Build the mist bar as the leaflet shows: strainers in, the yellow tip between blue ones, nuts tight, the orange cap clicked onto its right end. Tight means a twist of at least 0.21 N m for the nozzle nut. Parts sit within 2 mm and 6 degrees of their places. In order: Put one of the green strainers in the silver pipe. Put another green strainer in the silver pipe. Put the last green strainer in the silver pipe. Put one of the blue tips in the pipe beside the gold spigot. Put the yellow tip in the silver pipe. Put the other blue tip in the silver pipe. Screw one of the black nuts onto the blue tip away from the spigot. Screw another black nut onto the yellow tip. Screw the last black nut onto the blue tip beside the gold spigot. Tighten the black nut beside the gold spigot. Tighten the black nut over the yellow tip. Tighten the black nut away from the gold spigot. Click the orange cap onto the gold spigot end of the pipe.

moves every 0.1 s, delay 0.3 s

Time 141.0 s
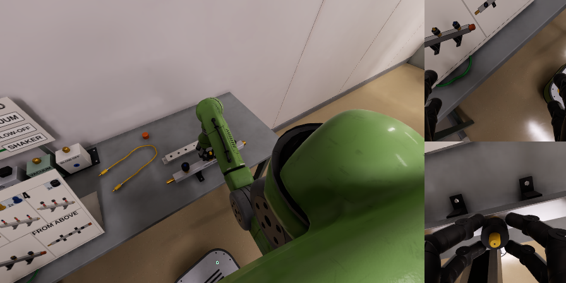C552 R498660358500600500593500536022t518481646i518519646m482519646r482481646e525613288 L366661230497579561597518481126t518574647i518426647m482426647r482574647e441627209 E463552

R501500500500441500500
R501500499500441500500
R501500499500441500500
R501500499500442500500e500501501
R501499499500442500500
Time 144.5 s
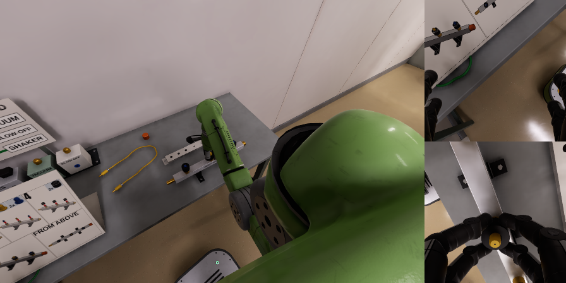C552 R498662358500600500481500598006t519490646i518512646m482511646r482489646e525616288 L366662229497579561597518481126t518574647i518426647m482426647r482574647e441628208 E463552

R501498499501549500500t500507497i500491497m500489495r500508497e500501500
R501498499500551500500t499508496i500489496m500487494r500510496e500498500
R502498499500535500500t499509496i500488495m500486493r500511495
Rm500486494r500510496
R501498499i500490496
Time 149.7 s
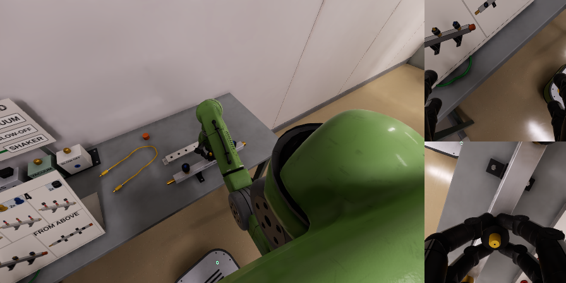C552 R498662358500600499422500562001t519492645i518509645m482510646r482491645e525617288 L366662229497579561597518481126t518574647i518426647m482426647r482574647e441628208 E463552

hold
Rt500509496i500487494m500485493r500512494
Rt500503499i500496498m500495498r500504498
Rt499499500i500501500m500501500r500499500
Rt499498500m500501500r500498500
Rt499498500i500502500m500501500r500497500
Rt500497500i500503500m500501499r500496500
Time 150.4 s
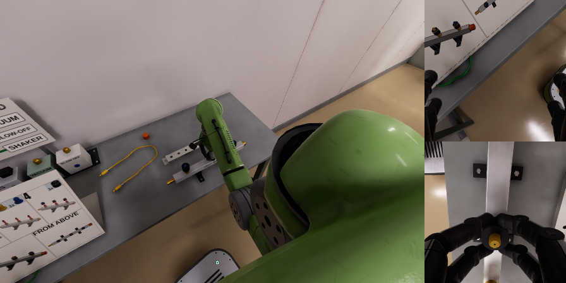C552 R498662358500600500441500581001t519491645i518508645m482510646r482491645e525616288 L366662229497579561597518481126t518574647i518426647m482426647r482574647e441627208 E463552

Rt500493500i500509500m500505499r500492500
Rt500488501i500514501m500509500r500487502
Rt500491501i500515501m500510501r500486502
Rt500495501i500512501m500506501r500492502
R500499500500499500500i500503501m500502501r500498501
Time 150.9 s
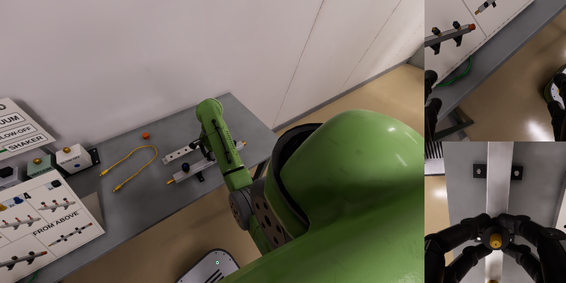C552 R498661358500600500442500581008t519487645i518511645m482514646r482488645e525616288 L366662230497579561597518481126t518574647i518426647m482426647r482574647e441627209 E463552

R500493499500491500500i500498500r500501500
R500486499500480500500
R501482499500470500500
R500481498500463500500
R495484496500454500500e497502503 Le500499500
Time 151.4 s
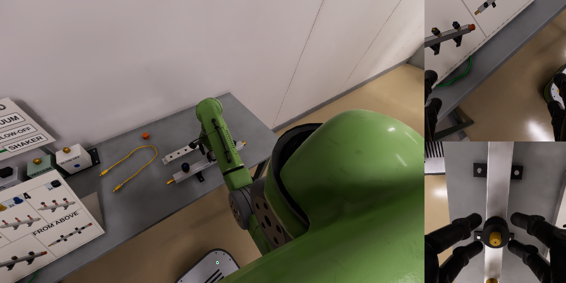C552 R498660358500600500439500579031t519478646i518525647m482523647r482477647e525616288 L366662230497579561597518481126t518574647i518426647m482426647r482574647e441627209 E463552

R490489493500446500500e496506502 Le500498500
R485494490500442500500e496506500 Le500498500
R482497488499441500500e496501497
R481500487499441500500e496501497 Le500498500
R482500487500441500500e496501497
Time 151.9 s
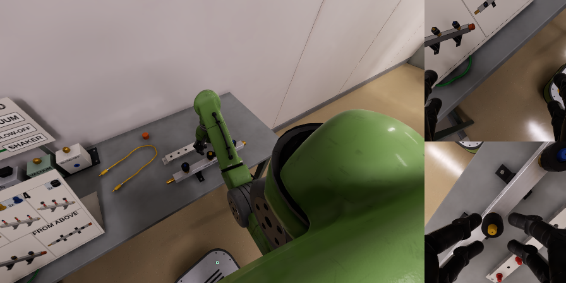C552 R496652357500600500404500529029t519478646i518523646m482522647r482478647e524615290 L366661230497579561597518481126t518574647i518426647m482426647r482574647e441627209 E463552

R483500487500441500500e497501497
R483499488500441500500e496499497
R483499488500441500500e496499498
R482500488500441500500e496499498
R482500488500441500500
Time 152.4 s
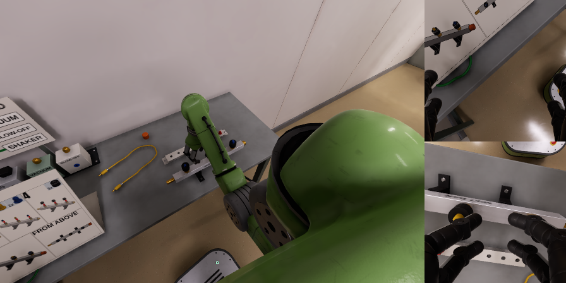C552 R487651351500600500427501432029t519478646i518522646m482522647r482478647e522616288 L366661230497579561597518481126t518574647i518426647m482426647r482574647e441626209 E463552

R482500488499441501500e495501499
R484503489499441501500e496501498
R487507490500443500500e497502497
R493513494500450500500
R497516497500457501500e501508497
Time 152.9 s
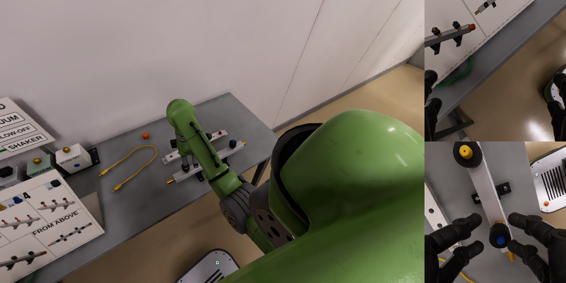C552 R477651346501600501523500403029t519478646i518522646m482522647r482478647e520616287 L366661230497579561597518481126t518574647i518426647m482426647r482574647e441626209 E463552

R500517499500466501500e503507497
R502516500500474500500
R502510499500484500500
R501502500
hold
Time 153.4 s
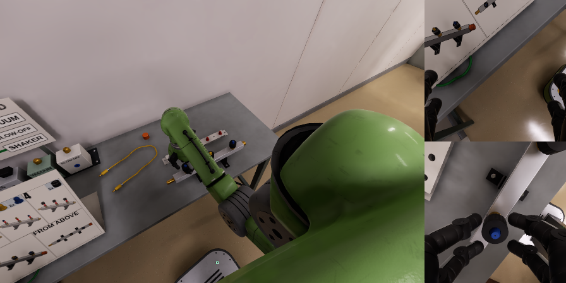C552 R472658342500600500592500461029t519478646i518522646m482522647r482478647e519619286 L366661230497579561597518481126t518574647i518426647m482426647r482574647e441626209 E463552

hold
Rt500504500i500496500m500494500r500505500
R501500500
Rt500504500i500496500r500505500
R500500500500504500500t500504500i500496500m500494499r500505500
R501499500501523501500t500504500i500496500m500496500r500505500
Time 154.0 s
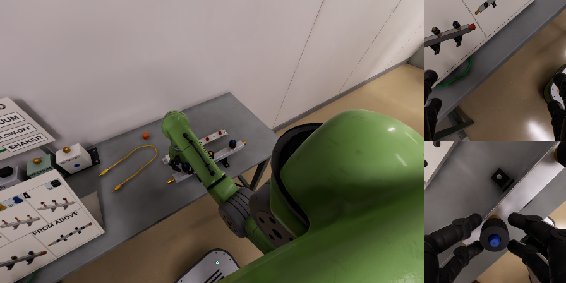C552 R472661342500600500597500474027t519479646i518522646m482522647r482478647e519621286 L366661230497579561597518481126t518574647i518426647m482426647r482574647e441626209 E463552

R501499500501544501500t500504500i500496500 Le499504500
R502499499500556500500t500502500i500497499m500496499r500504499
R501499499500559500500t500508497i500488496m500487495r500512495
R501499500500559500500t500508496i500487495m500486494r500513494e501491499
R501500500500559500500i500490496r500510496e500496500
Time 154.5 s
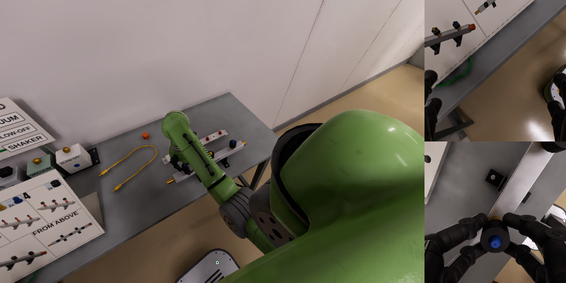C552 R472661343500600500584501446014t519485646i518516646m482514647r482486647e520619285 L366661230497579561596518481126t518574647i518426647m482426647r482574647e441626209 E463552

R501499500500558500500t499507498m500491497e500499500
R501499500500559501500t499506498i500492497m500492497e500500500
R501499500500559501500i500491497m500491497r500510497e500501500
R502499500500559500500t500505498i500492497m500492497r500508497e500500501
R502499499500559500500t500504499i500494498m500494498r500506498e499500501
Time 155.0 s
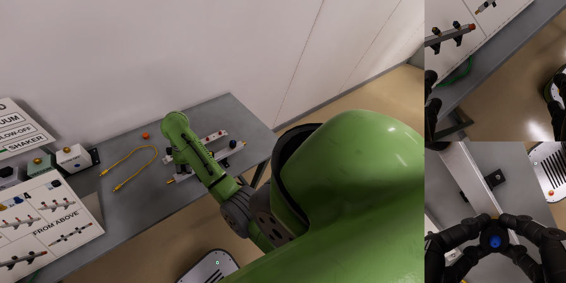C552 R472661343500600500496500400007t519488645i518511645m482509645r482490645e520616285 L366662230497579561597518481126t518574647i518426647m482426647r482574647e441627209 E463552

R501499499500559500500t500503499i500496498m500495498r500504498e500499500
R502499499500559500500t499502499i500498499m500497499r500503499e500499500
R502499499500559500500t499501500i500499500m500498500r500502500e500499500
R502499499500559501500i500499500m500499500r500501500e500500501
R501499499500559501500t499500500i500499500e500501501
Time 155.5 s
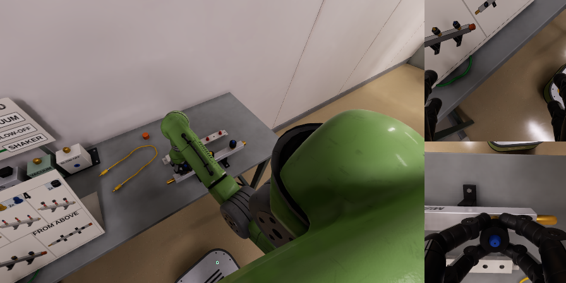C552 R472661343500600500412500453008t519488646i518512645m482510646r482490646e520616285 L366661229497579561597518481126t518574647i518426647m482426647r482574647e441627208 E463552

R501499499500559500500t500500499i500499500m500499499r500499500e500500501
R501499499500559500500i500499500e499500501
R501499499500559500500t500499500i500501500m500499499e500500500
R501499498500559501500t500501500i500498499m500498499r500501499e500499500
R501499498500559501500t500504499i500494498m500494498r500505498e500499500
